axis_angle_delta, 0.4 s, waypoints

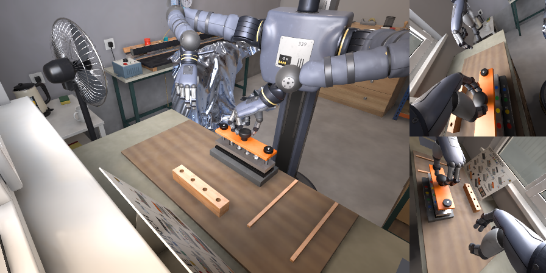R 444 -238 180, 0 1 -100, 87 50 0, 36, tips 15 21 125, 24 72 125, 6 72 125, -10 40 66, -22 40 59. L 459 -8 152, 1 0 -100, -27 96 0, 32, tips 19 -24 124, 24 -72 125, 5 -72 125, -10 -41 56, -22 -42 51. Base. Camera 1083 280 596, -67 -48 -57, -58 81 -1

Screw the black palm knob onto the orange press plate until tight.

right position: 0.0 0.0 0.0; gripper: 3.6; thumb: 0.0 0.0 0.0; index: 0.0 0.0 0.0; middle: 0.1 0.0 0.0; ring: 0.0 0.0 0.0; little: 0.0 0.0 0.0
left position: 0.0 0.1 -0.1; rotation: -0.01 0.02 -1.00 27.1; gripper: 1.5; thumb: -0.9 -1.2 -0.3; index: 0.0 0.8 -0.2; middle: 0.1 0.7 -0.2; ring: 0.0 -0.2 -0.1; little: 0.1 0.1 0.0
base: 0.0 0.0 0.0
